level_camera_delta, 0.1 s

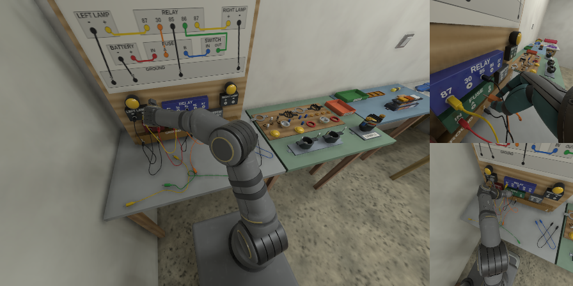R -165 449 560, -26 79 56, 90 0 43, 3, tips 14 27 104, 14 48 105, 5 38 55. Base. Head -15 48. Camera 670, 0 74 67, 100 0 0

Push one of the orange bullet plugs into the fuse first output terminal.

R492542516505517501497t501506498i501494498m500500500 B500500500 E500500
